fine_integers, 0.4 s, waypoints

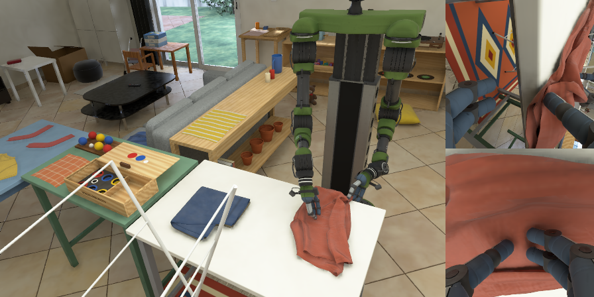R 638 66 804, -1 34 -94, -99 -15 -5, 13, tips 0 -15 145, 12 16 148, -12 14 146. L 428 166 767, 81 -26 -53, 51 -16 85, 51, tips 0 35 146, 12 -34 147, -12 -34 146. Base. Camera 1736 401 1852, -69 -50 -52, -54 84 -9
63790,6565,80448,-21779,18568,3356,1309,0,-1514,14541,1152,1624,14752,-1152,1386,14641,42758,16576,76705,17960,13120,7284,5142,0,3464,14551,1151,-3414,14661,-1151,-3362,14631,0,0,0

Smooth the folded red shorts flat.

63921,6417,79839,-21757,18529,3262,1009,0,-1512,14588,1152,938,14558,-1151,1421,14653,42820,16602,76711,17985,13135,7268,4853,0,3088,14522,1151,-3392,14653,-1151,-3402,14620,-10,6,1
